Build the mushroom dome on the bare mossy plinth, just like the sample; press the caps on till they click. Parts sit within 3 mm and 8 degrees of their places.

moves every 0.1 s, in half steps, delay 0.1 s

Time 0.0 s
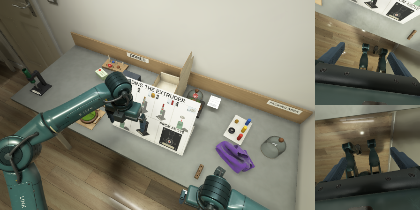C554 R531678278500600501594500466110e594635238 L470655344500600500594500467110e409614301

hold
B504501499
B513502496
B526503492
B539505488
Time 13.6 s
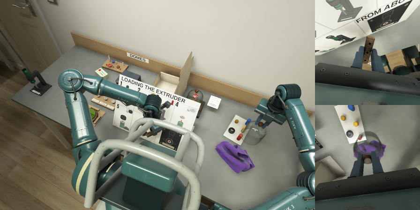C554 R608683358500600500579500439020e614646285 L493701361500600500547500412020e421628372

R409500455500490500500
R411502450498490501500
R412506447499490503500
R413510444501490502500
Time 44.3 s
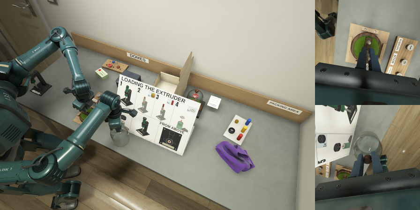C554 R452699365499600500513500401020e412650301 L398717406475596512546500589008e378642463

L500512500
L500508500
hold
hold
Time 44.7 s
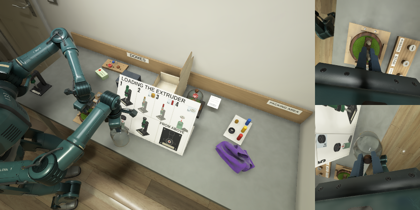C554 R452699365499600500513500401020e412650301 L398720406475596512546500589008e379643463

hold
L500502500
L500504500
L500506500
L500508500
L498510500
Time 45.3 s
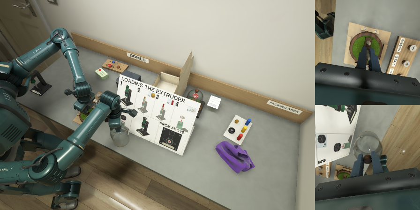C554 R452699365499600500513500401020e412650301 L398721406475596512546501589008e379644463

L500510500
L500508500
hold
hold
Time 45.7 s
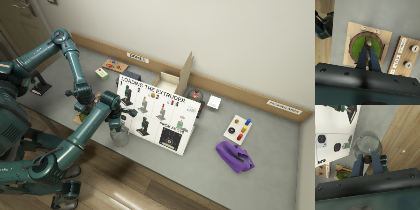C554 R452699365499600500513500401020e412650301 L398723406475596512546501589008e379645462

L500502500500500500513
hold
hold
hold
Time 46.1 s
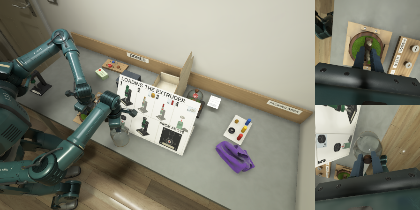C554 R452699365499600500513500401020e412650301 L398723406475596512546500589020e379645462

L500496500
L500482500e496484499
L500464500
L498446500
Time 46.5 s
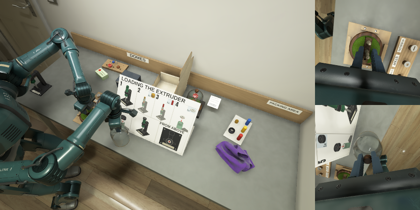C554 R452699365499600500513500401020e412650301 L398720406475596512546500589021e379643462

L500436502
L503442515500502500500
L508456530500504500500
L514470556500508500500
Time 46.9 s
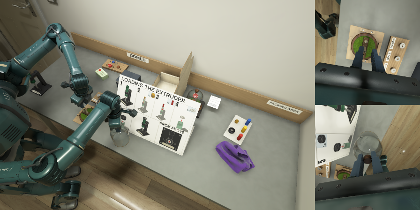C554 R452699365499600500513500401020e412650301 L399708408476596512546500589021e376638464

L521480580500514500500
L524486595500518500500
L525490602502518500500e454506539
L526494604502520498500e458508534
